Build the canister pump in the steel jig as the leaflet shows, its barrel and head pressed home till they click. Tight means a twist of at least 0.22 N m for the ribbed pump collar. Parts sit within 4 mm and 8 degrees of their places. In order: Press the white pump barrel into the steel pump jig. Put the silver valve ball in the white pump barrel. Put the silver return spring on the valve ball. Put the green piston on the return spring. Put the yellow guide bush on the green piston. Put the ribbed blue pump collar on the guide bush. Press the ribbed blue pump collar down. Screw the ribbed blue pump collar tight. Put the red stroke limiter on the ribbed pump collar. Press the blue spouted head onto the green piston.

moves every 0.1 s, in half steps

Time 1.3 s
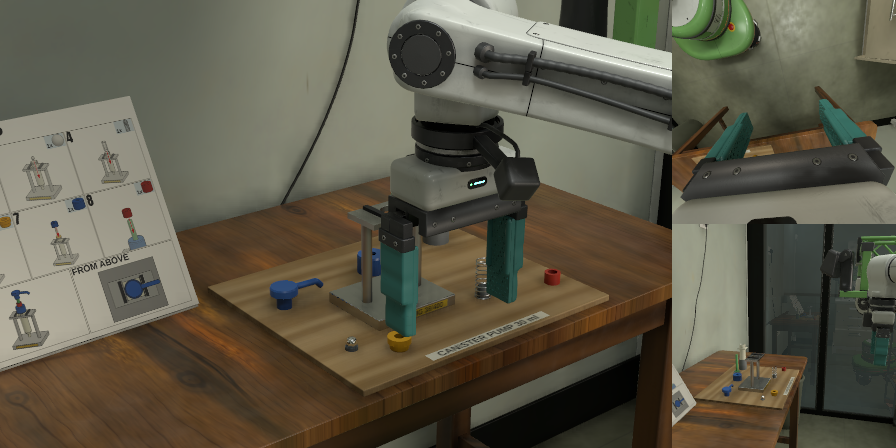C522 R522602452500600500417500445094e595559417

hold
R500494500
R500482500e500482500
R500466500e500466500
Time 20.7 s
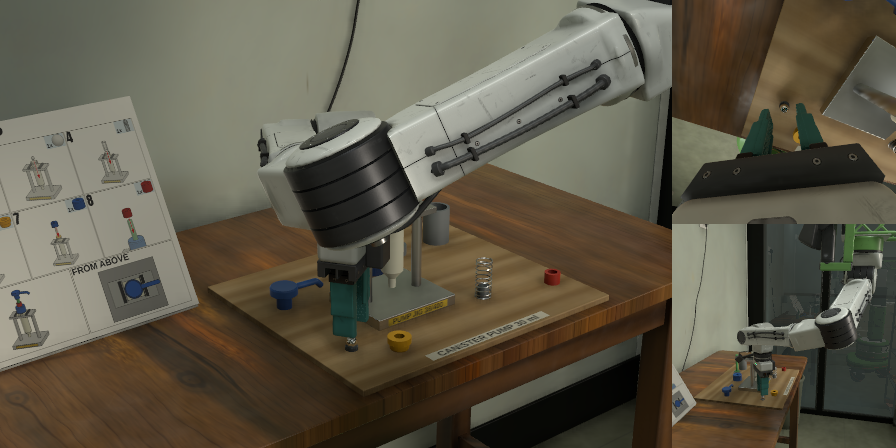C522 R502657554500600500534500594034e502582473

R502514499
R502526501
R501530502
R500524500
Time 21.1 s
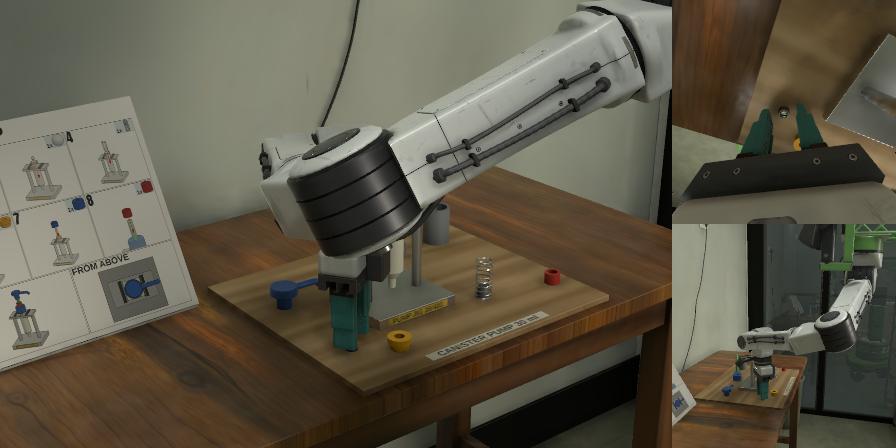C522 R502662554500600500534500594034e503584474

R502516499
hold
hold
R500498500500500500473
hold
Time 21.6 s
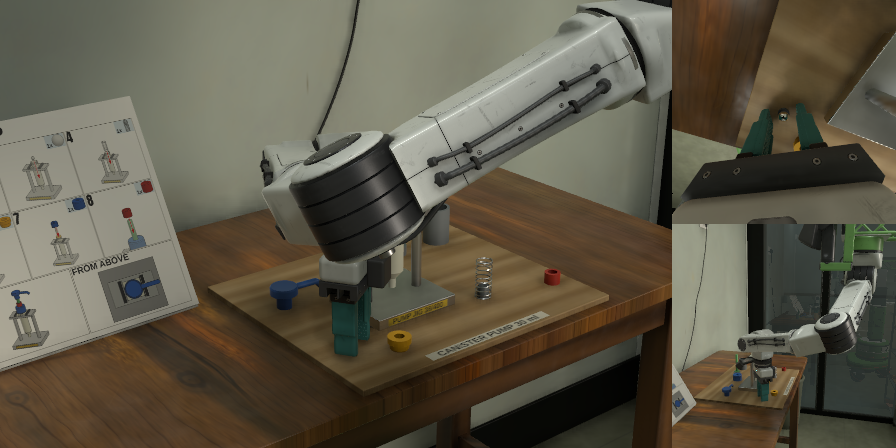C522 R502664554500600500534500594034e503585474

hold
hold
hold
hold
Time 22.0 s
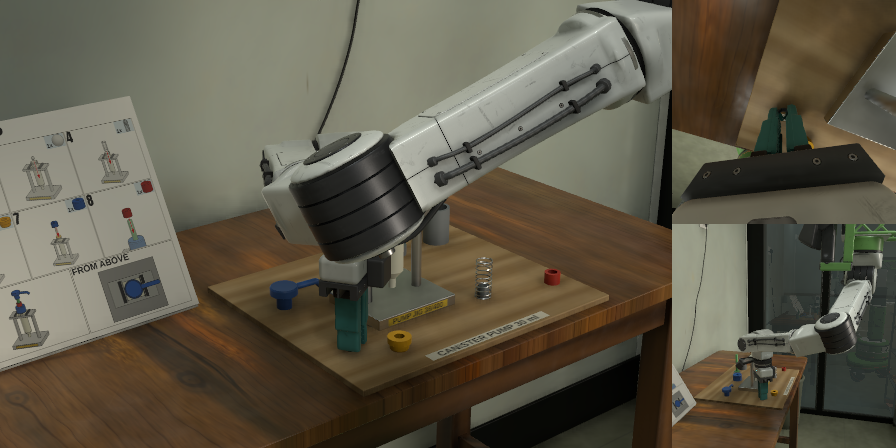C522 R502664554500600500534500594012e503585474

hold
hold
hold
R500500500500500500504
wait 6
R500476500
R500448500
R501420504
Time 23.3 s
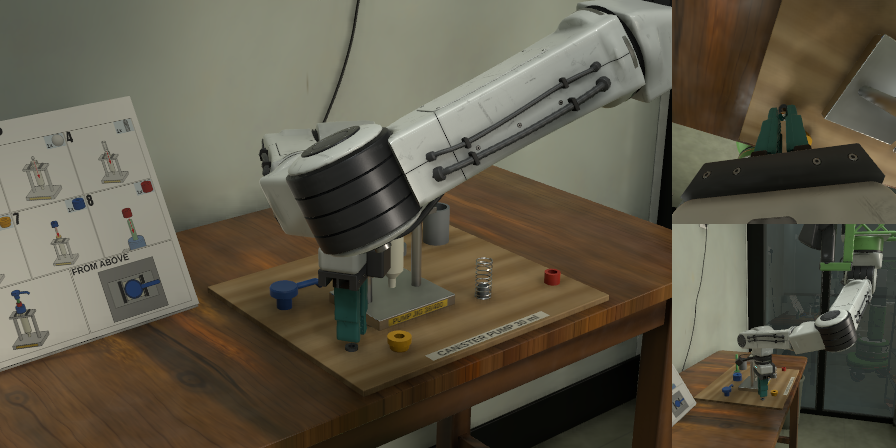C522 R502659554500600500534500594012e502582473

R505406511e478446504
R510400520
R512400528
R517406539
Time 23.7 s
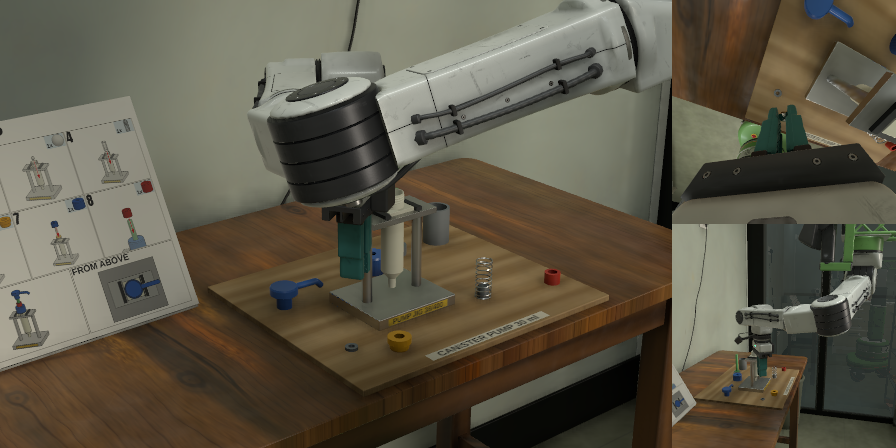C522 R504638558500600500534500594012e498572476

R523416552
R531430566
R535444577
R536458583
